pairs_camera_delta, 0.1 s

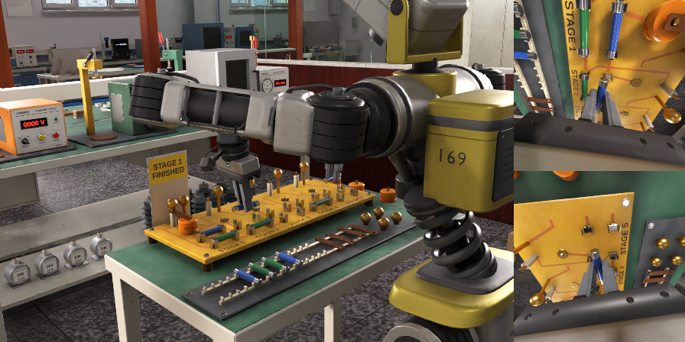R 202 15 1427, -8 99 13, 77 14 -62, 12. L -26 77 1230, 18 92 35, -56 -20 80, 12. Base. Camera 483, -3 -96 -27

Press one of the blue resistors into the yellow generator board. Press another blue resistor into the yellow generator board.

R: position x=+6 y=+3 z=+23 rotation rx=+0.4 ry=+6.4 rz=+2.0 grip=-12 | L: position x=+1 y=+4 z=+18 rotation rx=-0.1 ry=-6.8 rz=-1.7 grip=-12 | base forward=+0 left=+0 turn_left=+0.0
